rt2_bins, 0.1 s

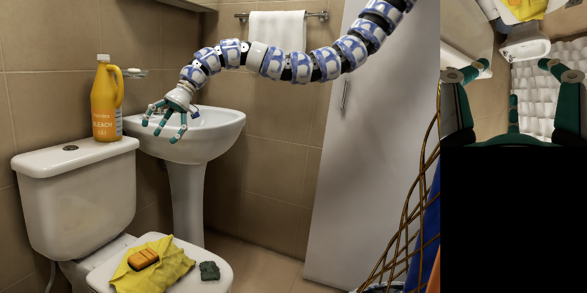R 879 -326 898, 55 25 -80, -2 96 29, 93, tips 0 -55 147, 47 27 147, -47 27 147. Camera 959 593 1130, -28 -92 -29, -96 28 5

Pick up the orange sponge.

0 131 130 128 123 136 135 88 128 128 128 128 128 128 128 128 128
